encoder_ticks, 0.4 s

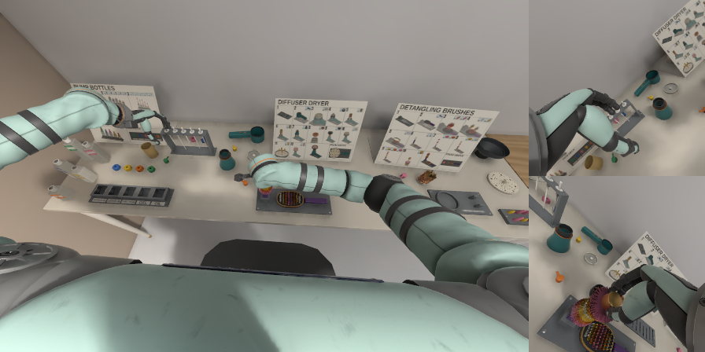R joints 49 17 -70 102 53 -116 127, 400 23 225, 1 1 -100, 100 -9 0, 17, tips 6 22 104, 21 51 106, 5 53 105. L joints 29 83 -37 103 93 -50 38, 471 379 337, -1 -19 -98, -99 11 -1, 61, tips 13 -3 105, 18 -76 105, 3 -76 105. Torso joints 435. Base. Camera 62 6 772, 52 3 -85, 7 -100 0
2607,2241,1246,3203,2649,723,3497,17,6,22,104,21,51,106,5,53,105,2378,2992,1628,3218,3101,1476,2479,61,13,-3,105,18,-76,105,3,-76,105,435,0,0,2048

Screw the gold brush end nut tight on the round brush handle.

2502,2063,1392,3071,2711,344,3847,0,20,54,91,18,36,99,4,37,97,2379,2994,1628,3222,3098,1475,2485,61,13,-3,105,18,-76,105,3,-75,105,434,0,0,2048
